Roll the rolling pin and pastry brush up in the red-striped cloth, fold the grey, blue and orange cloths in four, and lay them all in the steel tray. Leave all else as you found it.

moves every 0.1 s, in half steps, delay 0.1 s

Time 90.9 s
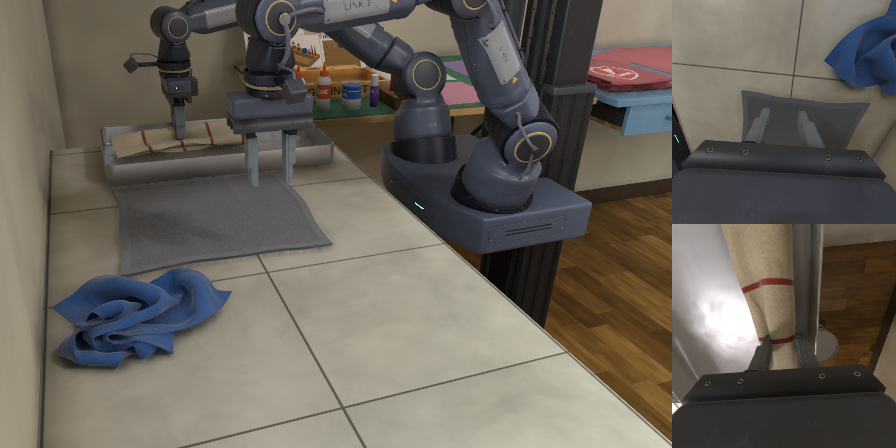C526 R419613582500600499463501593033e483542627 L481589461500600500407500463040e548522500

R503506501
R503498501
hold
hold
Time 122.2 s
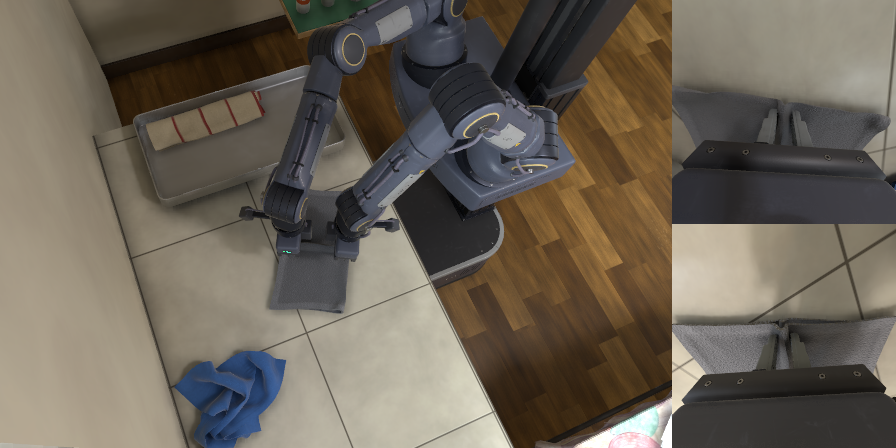C567 R496805364507600499507500600014e515722435 L523805362493600500495500400014e562678378

R501506502502500499493 L503504501502500499493
R501506502502500499493 L503504501502500499493
L503506501500500500495
L503504503499500498495
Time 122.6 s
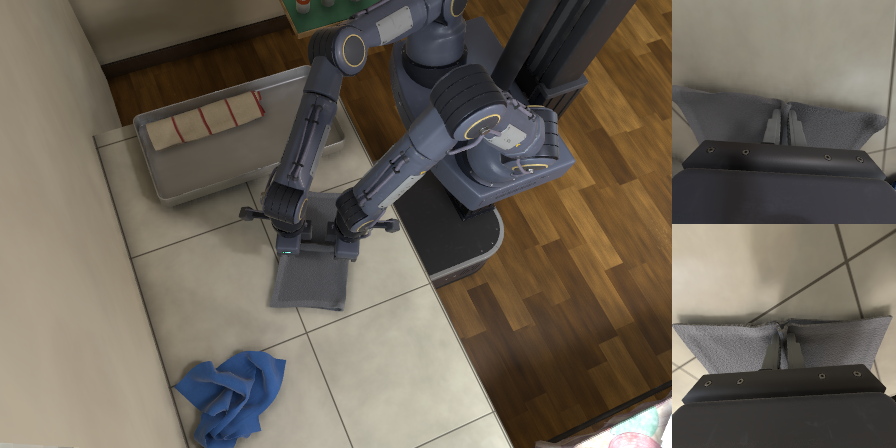C567 R496805364507600500507500600009e516723435 L522805362493600501495501400008e562678377

L503504503499500498500
hold
hold
hold
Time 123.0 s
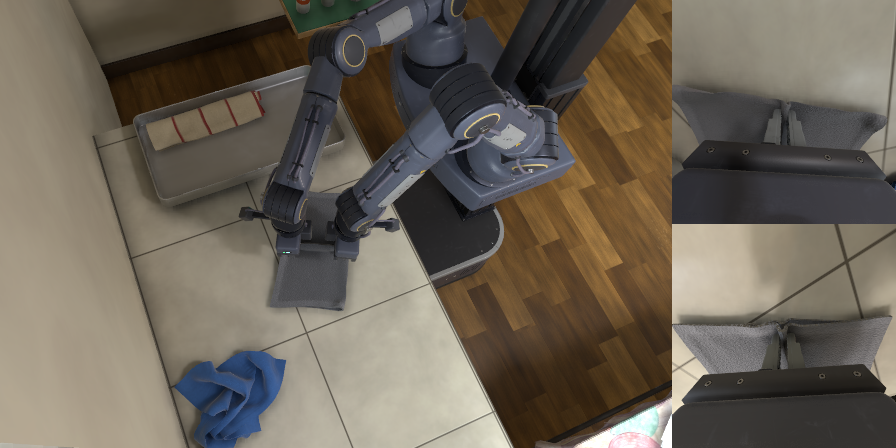C567 R496805364507600500507500600009e516723435 L522805362493600501495500400008e562678377

R502506504
hold
hold
hold
hold
hold
L503504501
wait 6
R501508502
hold
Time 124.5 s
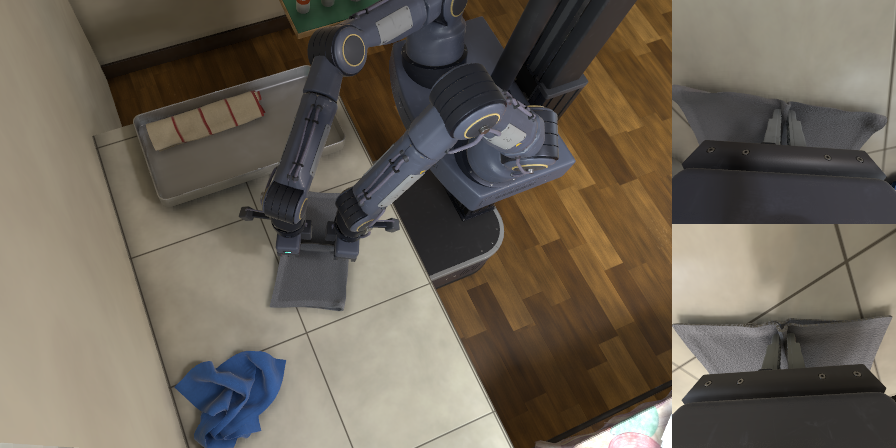C567 R496805364507600500507500600009e516722435 L522805362493600501495500400008e562678377

hold
R502506504
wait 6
R501508502
hold
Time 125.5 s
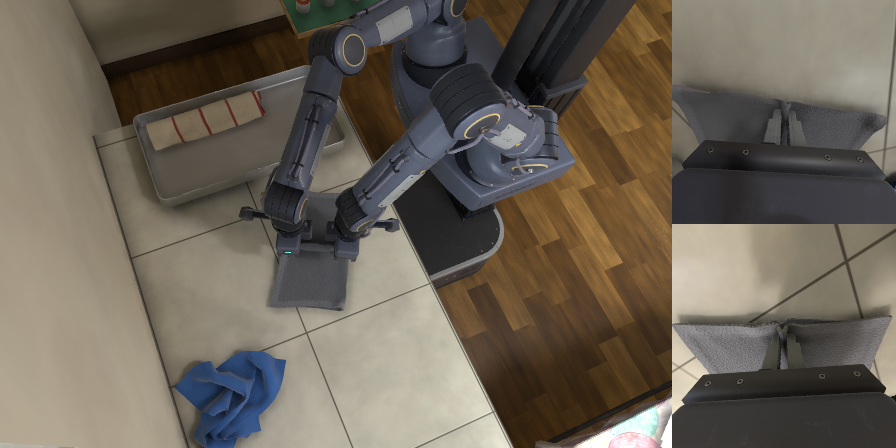C567 R496805364507600500507500600009e516722435 L522805362493600501495500400008e562678377

hold
hold
R502506504
hold
hold
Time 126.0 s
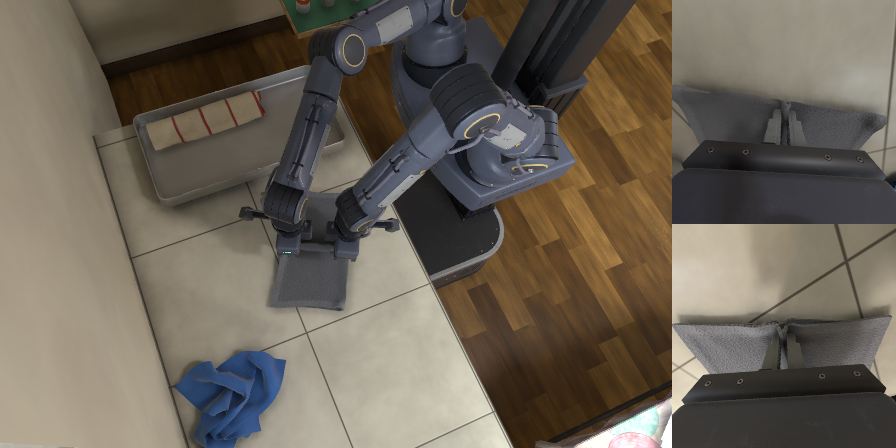C567 R496805364507600500507500600009e516722435 L522805362493600501495500400008e562678377

hold
hold
hold
R501508502
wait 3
R502506504
hold
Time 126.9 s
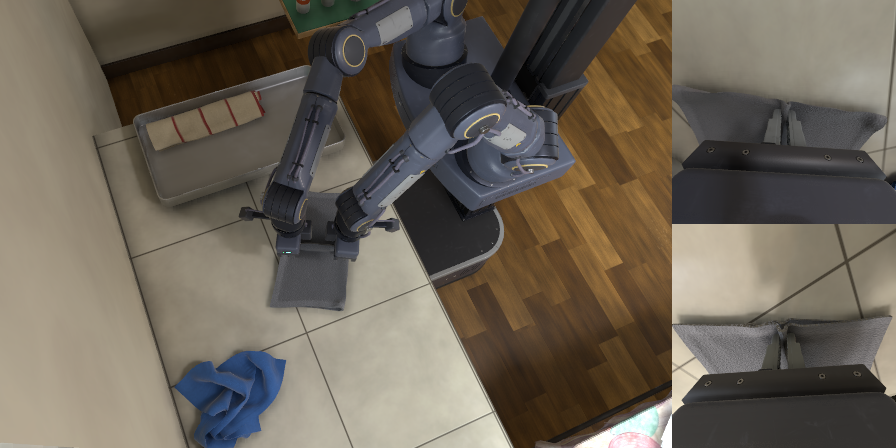C567 R496805364507600500507500600009e516722435 L522805362493600501495500400008e562678377

hold
hold
hold
R501508502
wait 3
R502506504
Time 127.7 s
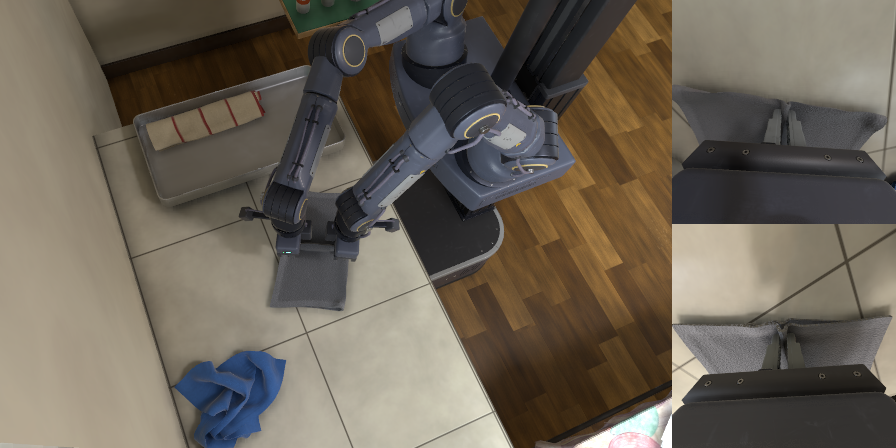C567 R496805364507600500507500600009e516723435 L522805362493600501495500400008e562678377

hold
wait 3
R501508502
hold
hold
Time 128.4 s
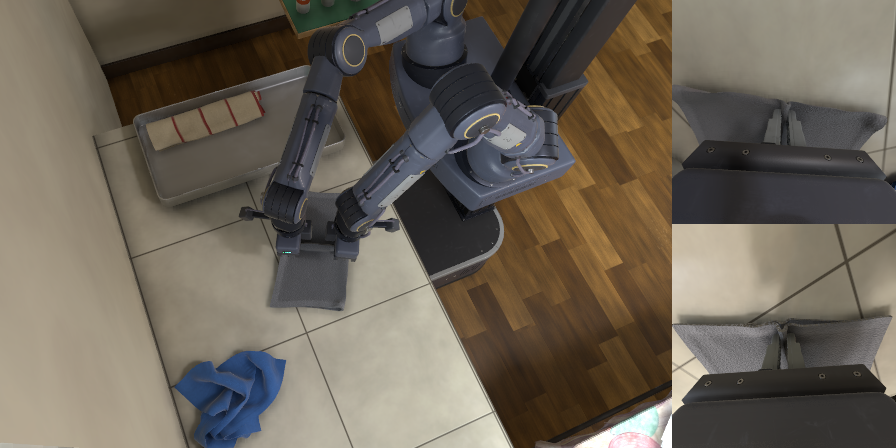C567 R496805364507600500507500600009e516723435 L522805362493600501495500400008e562678377

R502490504500498500500 L504488500
R502474504 L504472500
R503462503 L503462501
R503454501 L503456501
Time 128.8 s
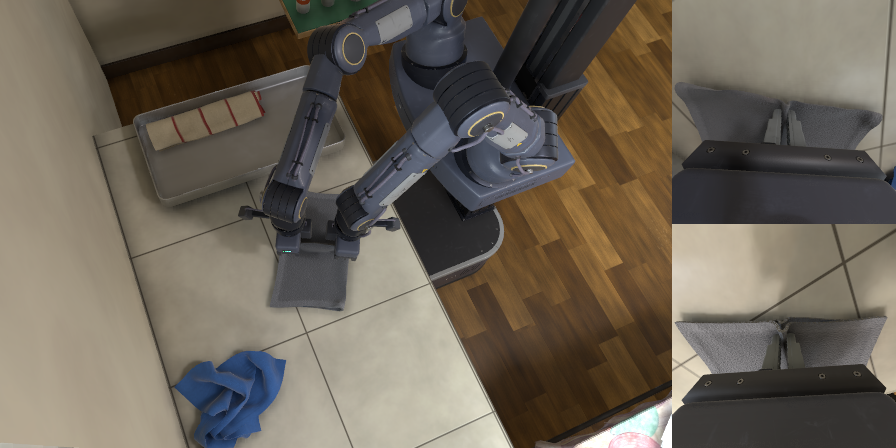C567 R496802364508600500506500600008e516719436 L523801362493600501494500400008e566675378

R502454504 L503454503
R500452504 L501452502500502500500
R500448504 L501448502500504500500
R500442504498502501500 L501444502500504500500
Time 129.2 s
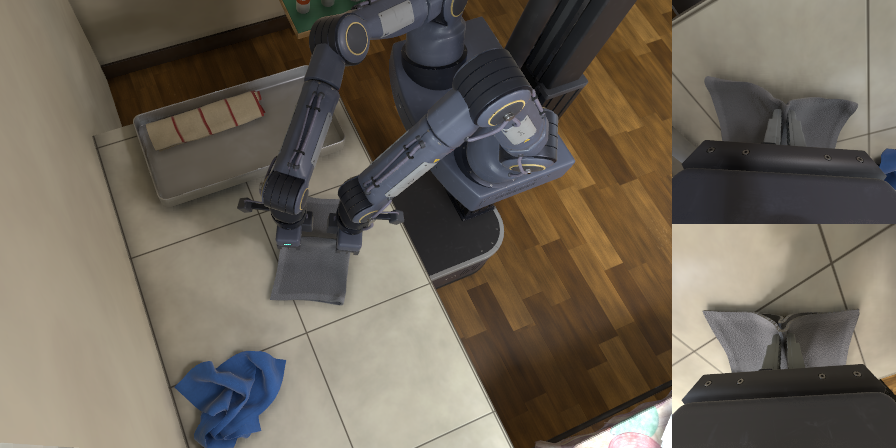C567 R497791364507600500506500600008e517714437 L523791362493600501494500400008e573670380

R501438506498504501500 L500438504500504500500
R500436509501506502500 L500436504500504500500
R498434510 L498436505500504500500
R498438510500504500500 L498440505499506498500
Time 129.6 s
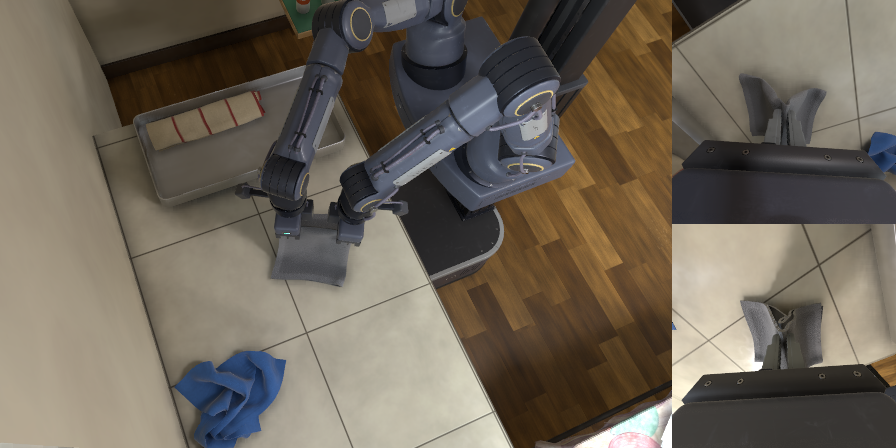C567 R496778365506600499509500600008e518707439 L522778362493600501491500400008e582665381

R497446512500506500500 L496446506499506498500
R496452515500506500500 L495450509500506500500
R495458519500512500500 L494460511500514500500
R492464527500520500500 L489464516500522500500
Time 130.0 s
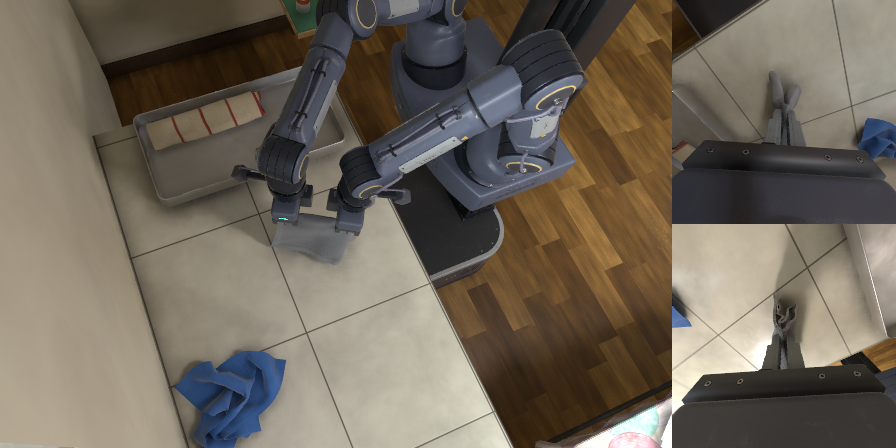C567 R495765368506600499515500599008e519702442 L521765364493600501484500401008e587663382

R486468539500524500500 L484468522500524500500
R481468547500526500500 L477468527498524501500
R478472555500524500500 L471470534498524501500
R476474560500524500500 L468472538500526500500
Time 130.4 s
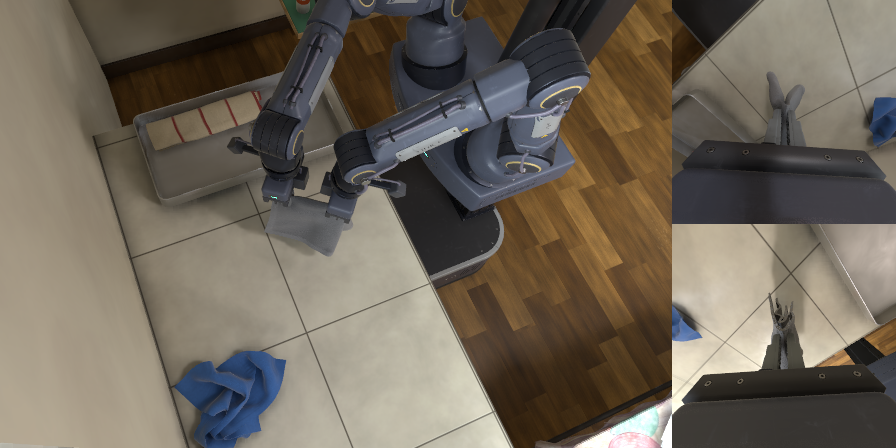C567 R492760376506600498531500595008e517694451 L517759368493600502469500405008e587662383

R474476566500524500500 L466476543500526500500e477506517
R475480568500524500500 L464482544500526500500
R474486566500524500500 L464486542500524500500
R474490561500524500500 L465490541501524502500
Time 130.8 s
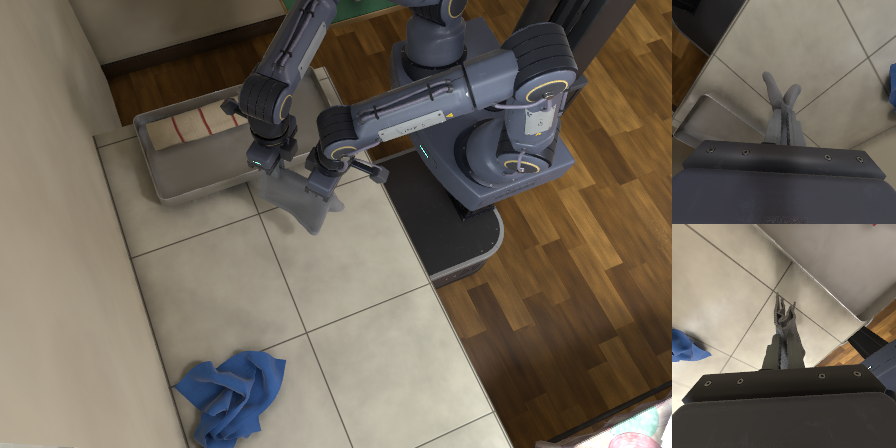C567 R486755390506600496547501588008e515687464 L509755377494600503452500412008e582664386

R475494559502522499500 L467496540501524502500
R477496558502522499500 L467498540500522500500
R475498559500522500500 L464500542500522500500
R474500561500522500500 L464500544500524500500
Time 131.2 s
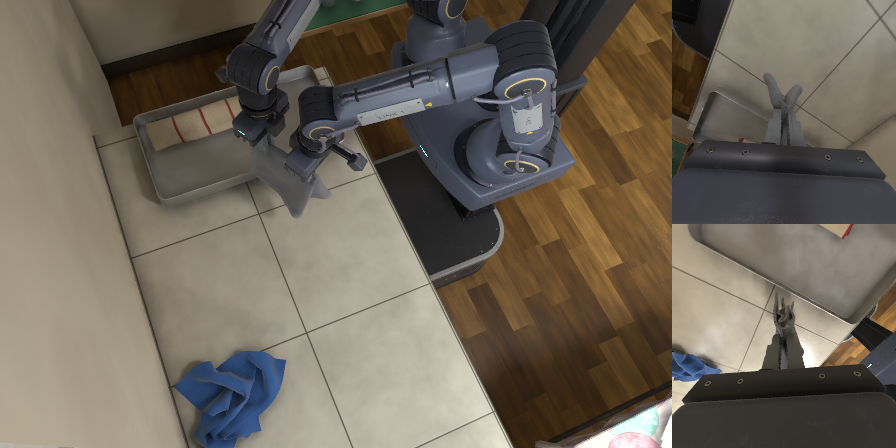C567 R480754402505600496562500579008e515683474 L501754386495600504438500422008e576666388

R476500560500522500500 L463500545500524500500
R476500560500522500500 L463498545500522500500
R473500559500522500500 L463500546500522500500
R474498561500522500500 L461500550501522502500
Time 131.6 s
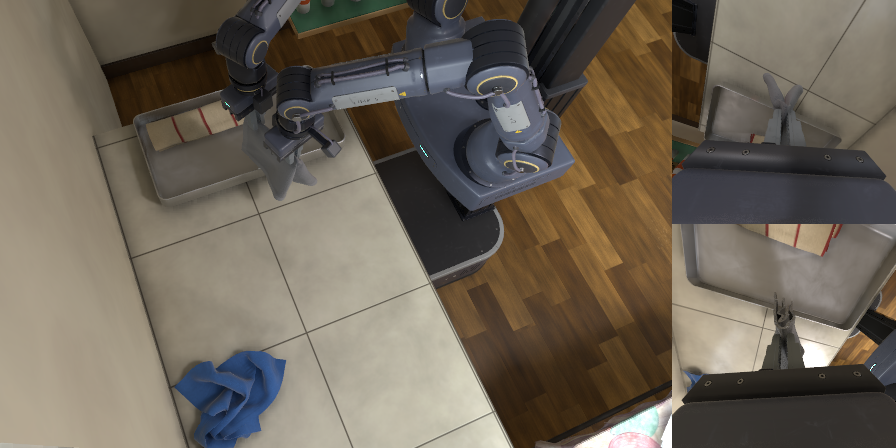C567 R474755415505600494574500568008e516680483 L492754395496600505426500433008e568670392

R474500561500522500500 L458500549501522502500
R472500562500522500500 L459500551500522500500
R472500562503524501500 L457502551500524500500
R473502564503522501500 L456502554500524500500
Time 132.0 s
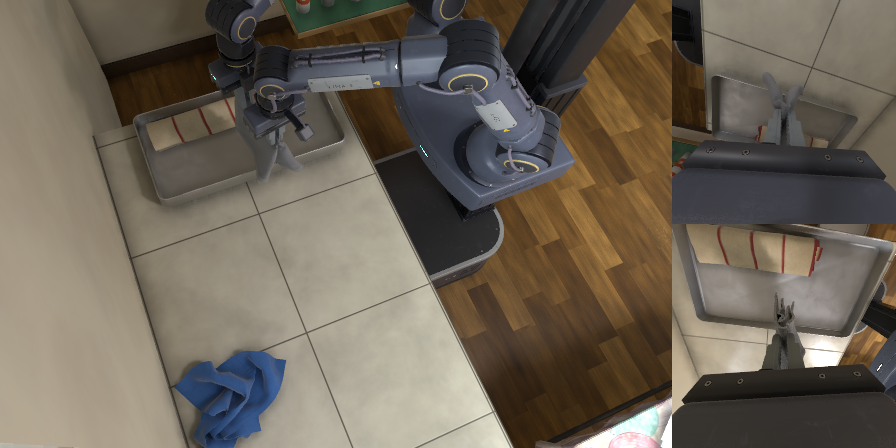C567 R467755430504600494585500553008e517678490 L481755408497600506415500448008e559676396

R473502564500522500500 L454502555501522502500
R474502561500522500500e496502532 L457502551501520502500
R484500538500514500500 L475502533500514500500
R497500512 L494500511
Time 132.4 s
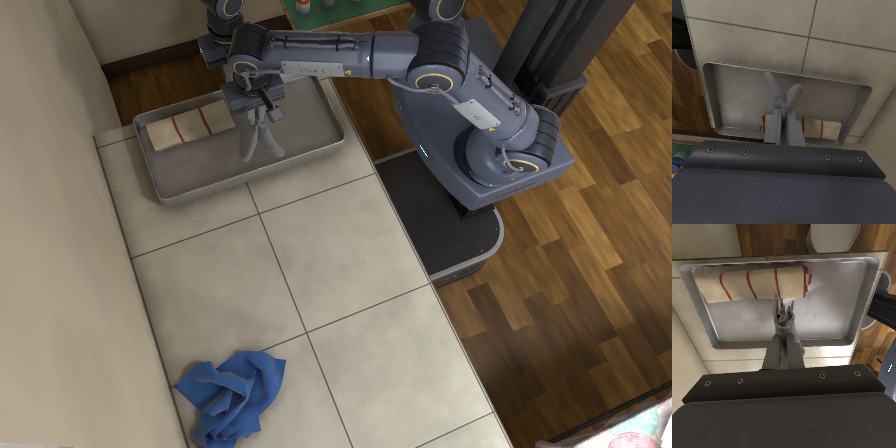C567 R462756442503600493591500541008e517678497 L473755417498600506409500459008e551684402

hold
hold
hold
hold
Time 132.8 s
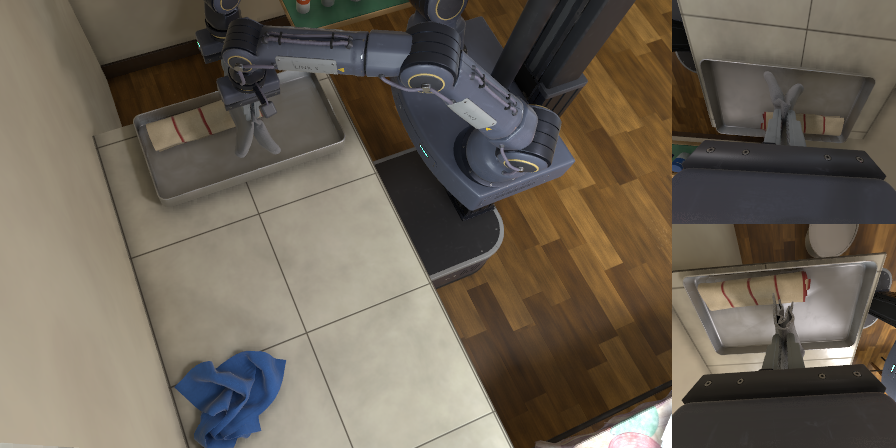C567 R462756442503600493592500540008e517678497 L473755418498600506408500460008e551684402

hold
R503498497 L503498497
hold
hold
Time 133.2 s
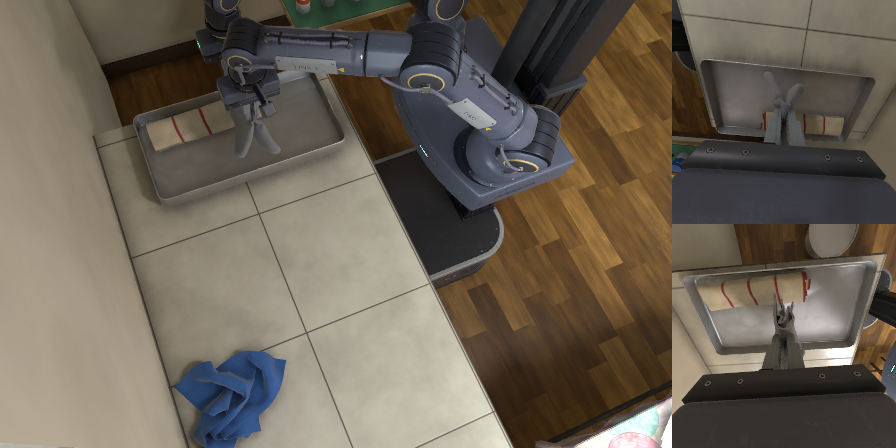C567 R462756442503600493591500540008e517678496 L473755418498600506408500460008e551684402

hold
hold
hold
hold
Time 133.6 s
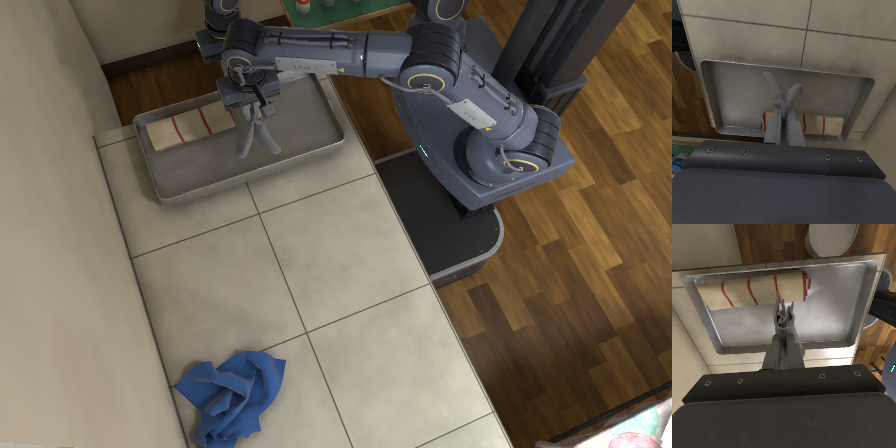C567 R462756442503600493591500540008e517678496 L473755418498600506408500460008e551684402

hold
hold
hold
hold
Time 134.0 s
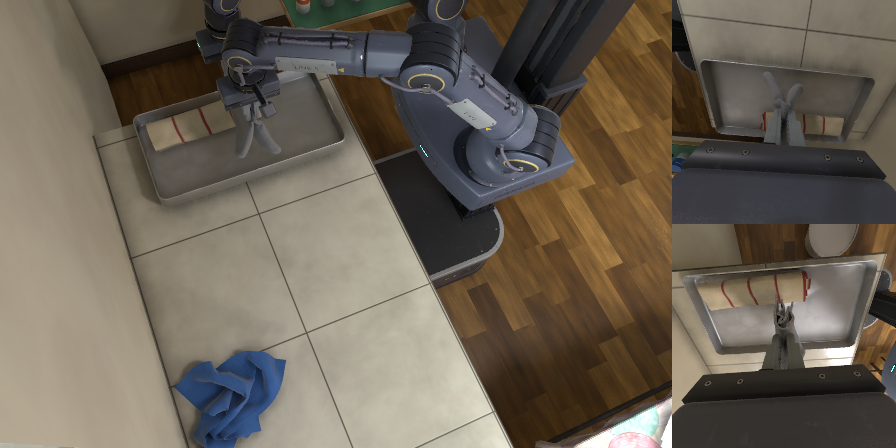C567 R462756442503600493591500540008e517678496 L473755418498600506408500460008e551684402

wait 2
R483512496 L483512496499502503500
R465524495500502504500 L463526496498502505500
R461530495498502505500 L459534496498502505500
R470526496498500505500 L468530496
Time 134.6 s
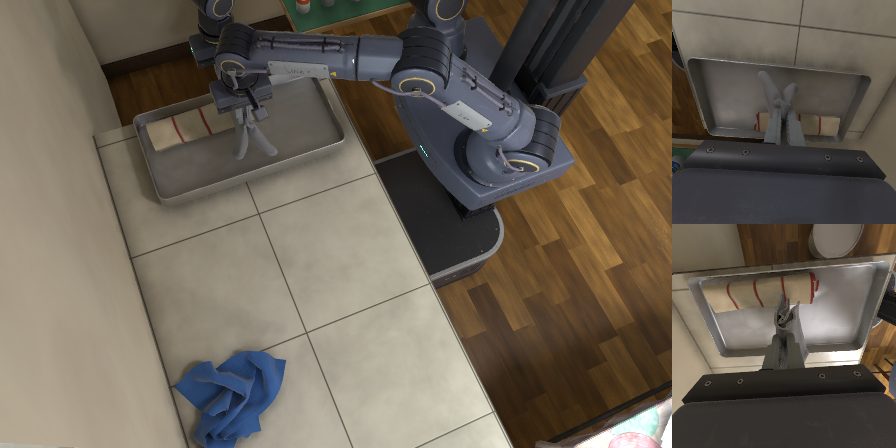C567 R455760441501600493592502540008e513682494 L466760417496600505408498460008e546690403

R481526497498500505500 L479526496499502507500
R488524498 L488524497
R497524499500502504500 L497522499500500504500
R503524501 L504524500500500504500e501500508
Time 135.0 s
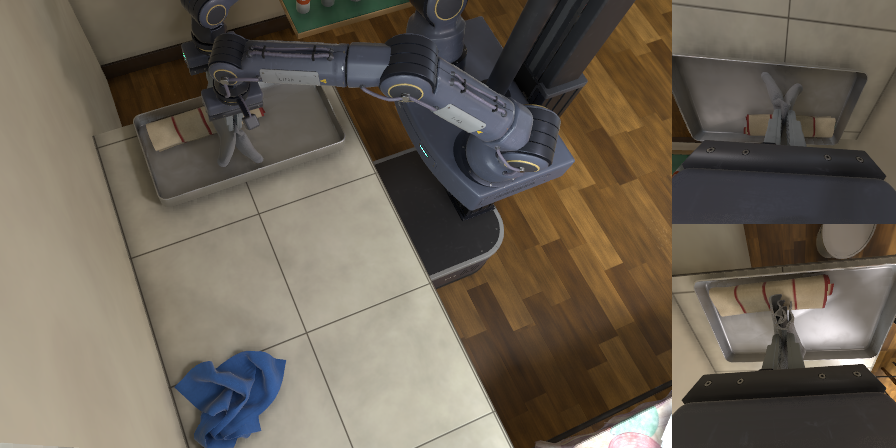C567 R452766441498600492592505540008e511684494 L462766417492600505408495461008e544693403

R509520500499500503500 L509522500e504496509
R514516503497500503500 L514516503497500503500e506492504
R527512508498500505500 L527512508498500505500e518476501
R543508514498500505500 L542508512497502508500
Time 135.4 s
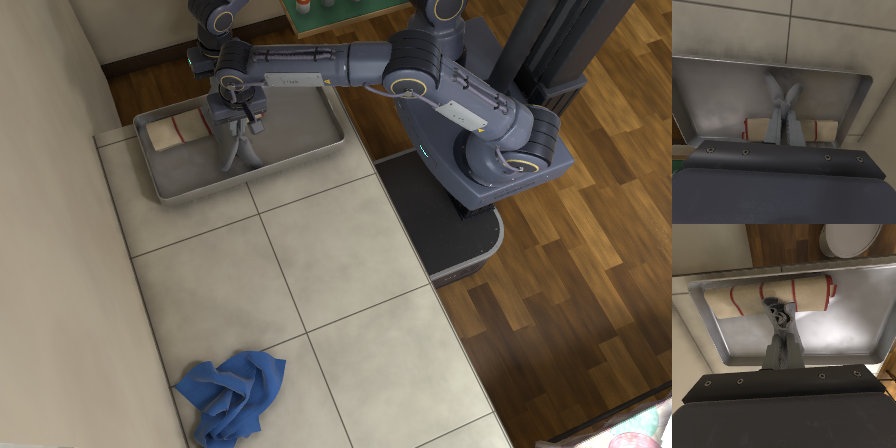C567 R455771441496599491591508540008e512683496 L465771418490599503409492460008e546690404

R556504519496500506500 L557504517497502508500
R564504522497500508500 L567504523496500506500
R564508522499500507500 L564508522496500506500
R558512518498500505500 L558514518499500507500
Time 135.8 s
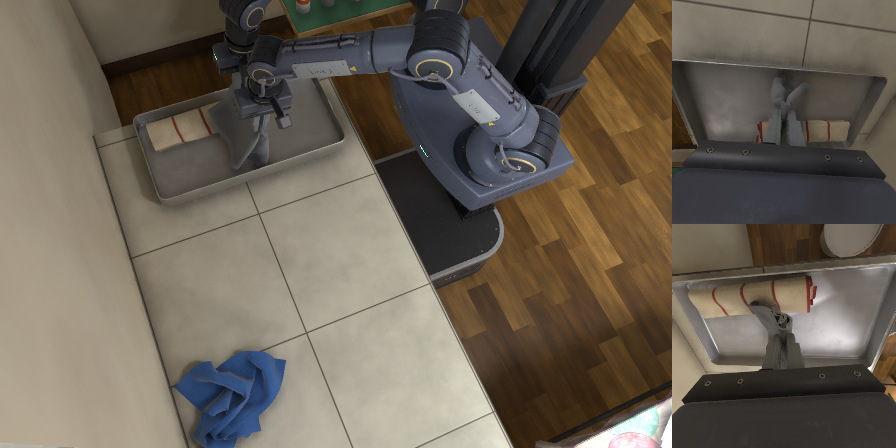C567 R469773447490599488591514540008e521675502 L479773423484599501409486461008e556679406

R555518517498500505500 L555520517499500507500
R556524519497500508500 L556524519496500506500
R559530520497500508500 L556528519497500508500
R557534521497500508500 L556534519497500508500
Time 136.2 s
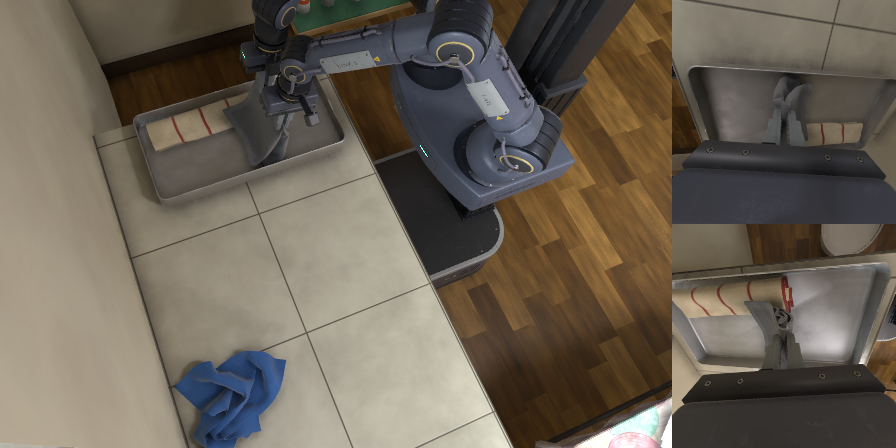C567 R479778450486598486590519539008e527671505 L490778426480598499410481461008e563674409

R556540519497500508500 L556540519495500509500
R552542519497500508500 L552542519495500509500
R549544518497500508500 L549544518497500508500
R547546517497500508500 L548546516497500508500
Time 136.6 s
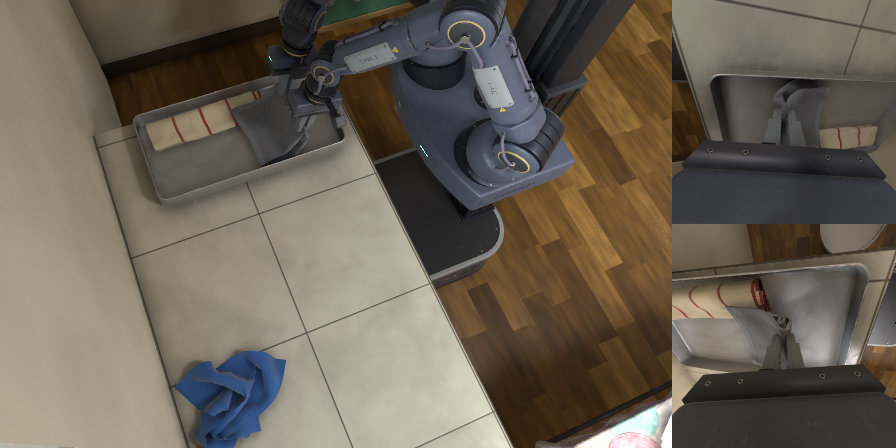C567 R490787455480597484589525539008e531669504 L501787431474597497411475462008e567672417

R543544514497500508500 L543544514497500508500
R538540512 L537540515497500508500
R531534511499500503500 L528534510
R526528509 L523528508
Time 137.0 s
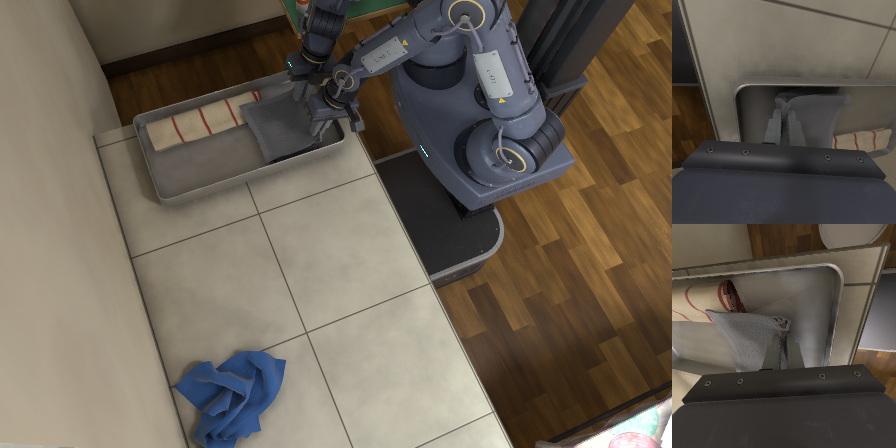C567 R498796458476595482588529538008e531668492 L509796434470595495413470462008e568675427

R522522506 L518522505499500503500
R515518504499502503500 L515520504
R504510505500502504500 L511514504
hold
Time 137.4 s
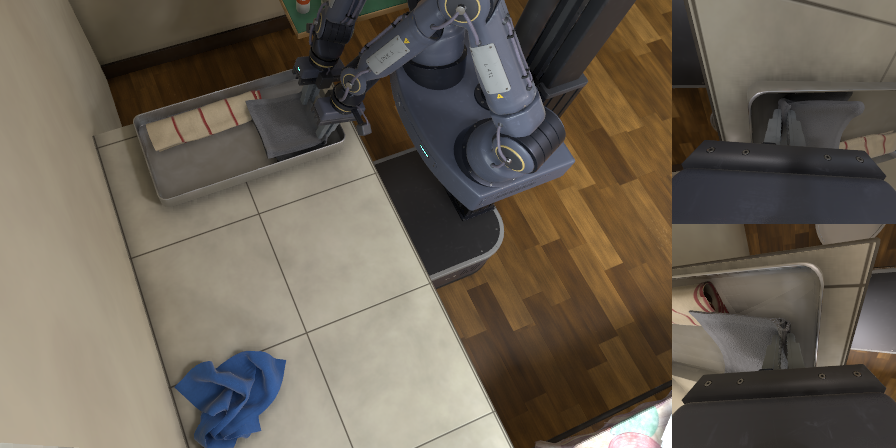C567 R501801459475595482587531538008e536669469 L511801435469595494413469462008e568677432

R501500502501500502500
hold
hold
R503498501500500500515 L502498499499500503516
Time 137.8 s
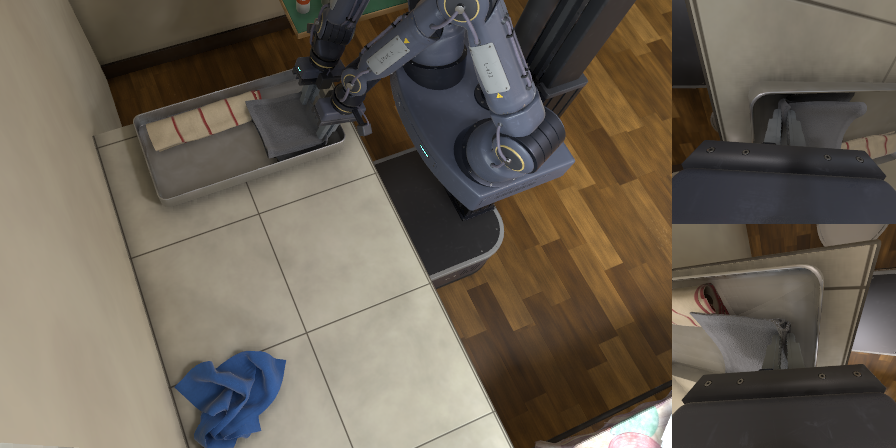C567 R501801459474595482587531538008e537670468 L511801435469595494413469462008e568677432

L502500499501500502500
R501500502
R500500500
hold
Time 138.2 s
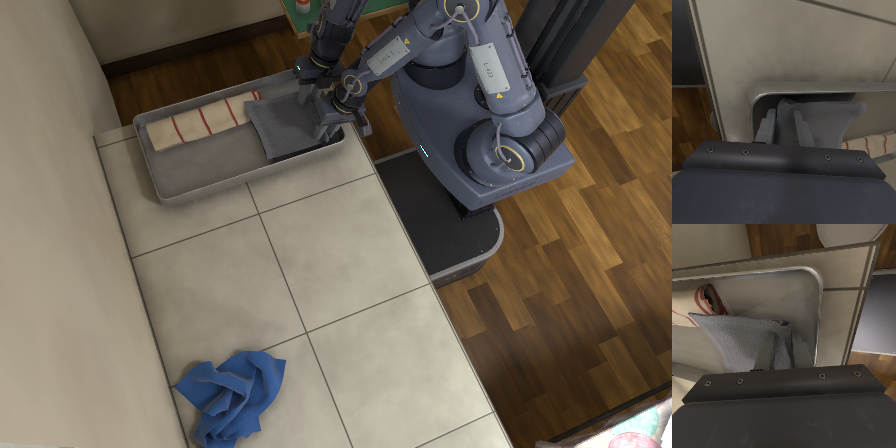C567 R501801459475595482587531538023e537670468 L511801435468595495413469462024e568677432

R502498499498498501500
R504498500499498498500 L503498501
R510498502502500495500 L505494502501500497500
R509494500501500493500 L508490503501500493500
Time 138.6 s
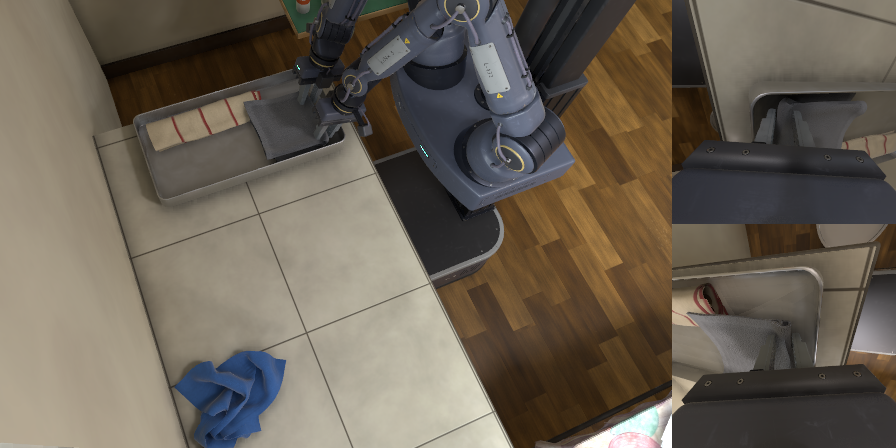C567 R502801459476595482588529538023e535669472 L512801435469595495413469462024e568677431

R509494500503500492500 L510486502503500492500
R506486504504500494500e468502623 L510484502503500492500
R504468505504500494500e485504626 L510474502505500491500
R509456505505500491500e506502609 L509460500504500489500
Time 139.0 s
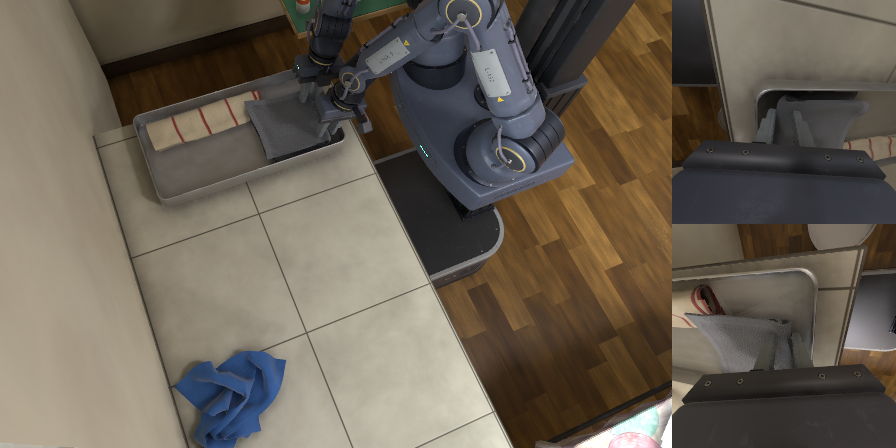C567 R503797460481597484589524539023e530669497 L513797436475597497411476461024e568674425

R507442506506500489500e528494586 L510444498506500489500e521472452
R507426506505500487500 L513428494505500487500
R508436503502500488500 L511438495504500489500
R507472501 L506472498
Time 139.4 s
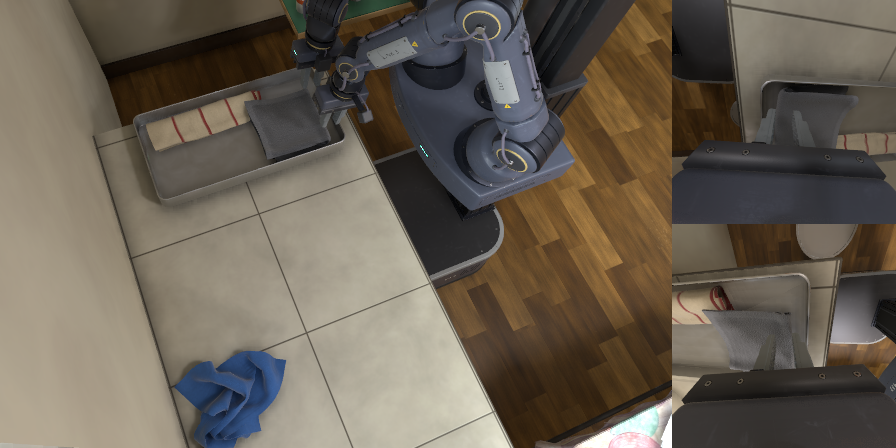C567 R504784462489599488591515539023e538667512 L515784435483599501409485461024e573668414

R502496499
hold
L502498499500500500513
R500494496502500499500 L505494476502494499500
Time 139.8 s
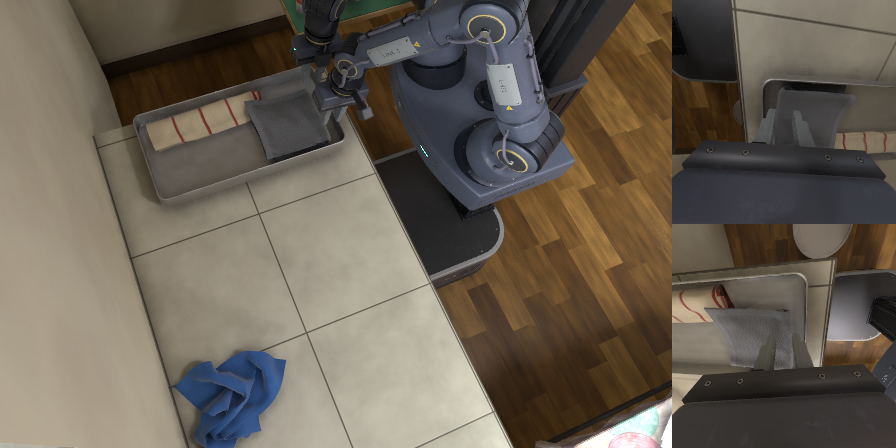C567 R504783462490599487591514539023e538667512 L515783435484599501409486461024e573668414

R496484491506502498500 L507488440503482497500
R494478485507504495500 L509486415501474493500
R495478483505504496500 L509486411501474493500
R495480483505504496500 L508488414501472493500
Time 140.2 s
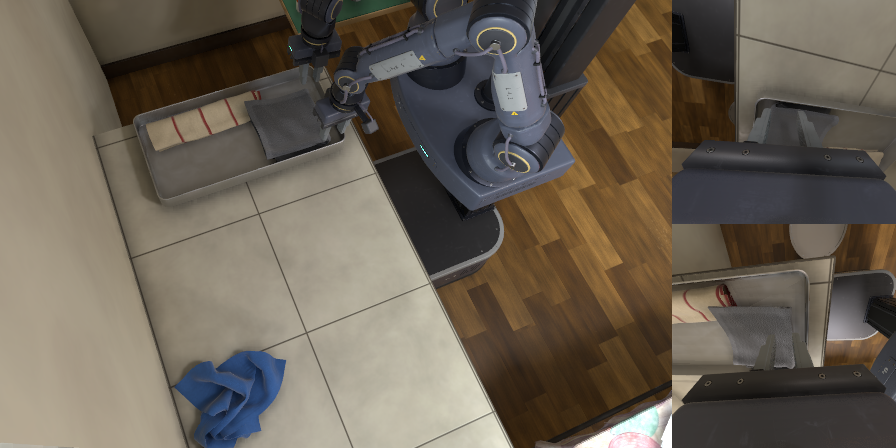C567 R502780459493599491592510538023e538667511 L516781420488599500416490446037e576666405

R497480484505504496500 L507488414501472493500
R497480484505504496500 L505490415501474493500
R499482483507504495500 L503490416501474493500
R499484483507504495500 L502492419501474493500
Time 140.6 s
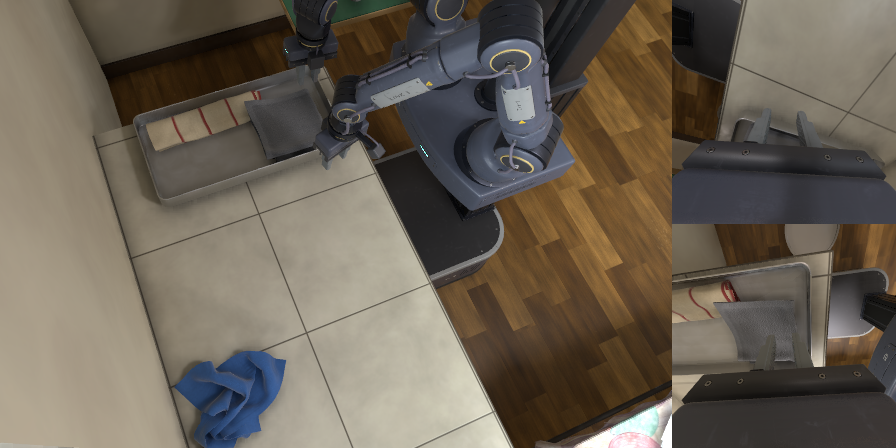C567 R501776456496600496593505535023e536667509 L517779401494600500429495430037e577665396

R499486483505504496500 L502494419501472493500
R501488482505504496500 L501496421501472493500e491506480
R503490481505504496513 L496496421500472496500
R503492481504504498500 L493498423502474499500
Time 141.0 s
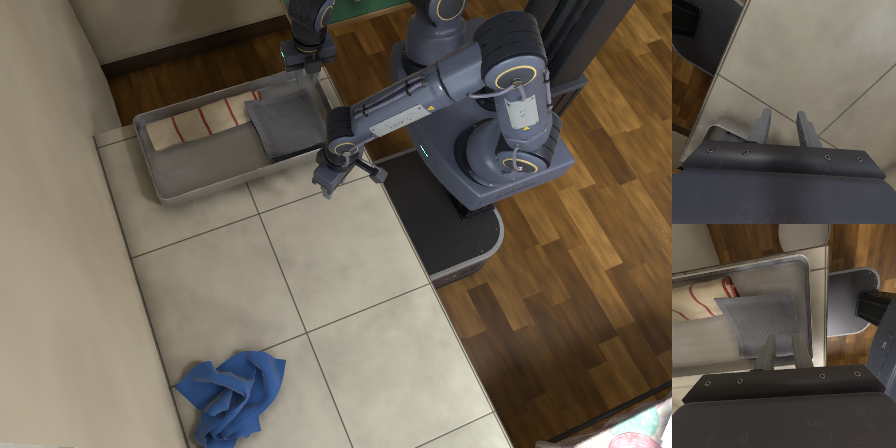C567 R501773452500600500595501532023e534668506 L517778384499600500445499417037e575666391

R503494481502506499500 L493500423500474504500
R502494480502508499500 L490500422500474509500
R502496480500510500500 L487500425500474511500
R503496477500510500500 L486502423500472511500
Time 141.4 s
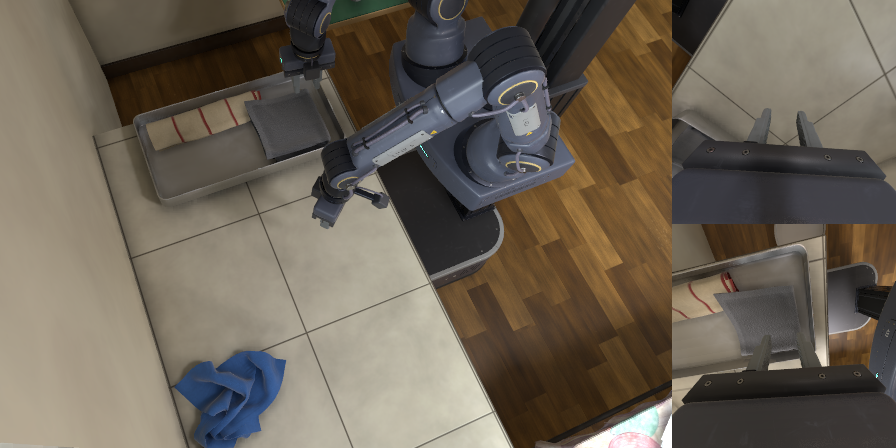C567 R501772447500600501596500527036e532668503 L514778367493600500463498407037e575668384

R506496478500510500500 L485504426500472511500
R507496475500508500500 L485506424498472512500
R507496475500508500500 L484506422498472512500
R507496475498510501500 L482508423500474511500
